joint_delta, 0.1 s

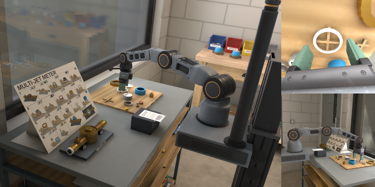R joints 24 74 35 1 69 -37, 653 -255 50, 4 1 -100, 23 -97 0, 80. Torso joints 523. Base. Camera -25 1240 694, 32 -87 -38, -92 -39 10

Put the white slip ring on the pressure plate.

R499503495500501501500 B500500500
